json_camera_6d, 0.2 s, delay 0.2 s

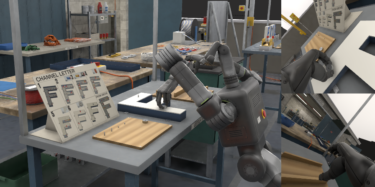R 297 -155 2187, -42 62 66, -50 -77 39, 86, tips 15 -4 124, 21 98 125, 4 97 125, -13 98 122, -27 94 107. L 117 62 1807, -1 97 26, 74 -17 65, 19, tips 17 -29 124, 24 -62 125, 6 -63 125, -10 -40 62, -21 -39 57. Base. Camera 566, 1 -97 -25
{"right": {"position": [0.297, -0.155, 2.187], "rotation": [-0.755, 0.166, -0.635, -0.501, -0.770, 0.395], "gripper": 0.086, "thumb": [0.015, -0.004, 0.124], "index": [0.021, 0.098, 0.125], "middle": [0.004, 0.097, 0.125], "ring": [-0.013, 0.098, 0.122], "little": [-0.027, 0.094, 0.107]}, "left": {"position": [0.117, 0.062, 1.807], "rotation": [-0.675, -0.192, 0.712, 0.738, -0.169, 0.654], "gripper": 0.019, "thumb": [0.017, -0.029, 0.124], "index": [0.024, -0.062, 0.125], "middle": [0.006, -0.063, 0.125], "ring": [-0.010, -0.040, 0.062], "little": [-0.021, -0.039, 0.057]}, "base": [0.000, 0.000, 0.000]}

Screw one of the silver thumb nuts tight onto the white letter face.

{"right": {"position": [0.296, -0.155, 2.186], "rotation": [-0.755, 0.167, -0.634, -0.502, -0.770, 0.394], "gripper": 0.086, "thumb": [0.015, -0.003, 0.124], "index": [0.021, 0.098, 0.125], "middle": [0.004, 0.096, 0.125], "ring": [-0.013, 0.097, 0.122], "little": [-0.028, 0.098, 0.105]}, "left": {"position": [0.117, 0.063, 1.806], "rotation": [0.242, -0.247, 0.938, 0.970, 0.062, -0.234], "gripper": 0.004, "thumb": [0.015, -0.044, 0.120], "index": [0.023, -0.055, 0.123], "middle": [0.006, -0.057, 0.122], "ring": [-0.010, -0.041, 0.058], "little": [-0.021, -0.039, 0.054]}, "base": [0.000, 0.000, 0.000]}
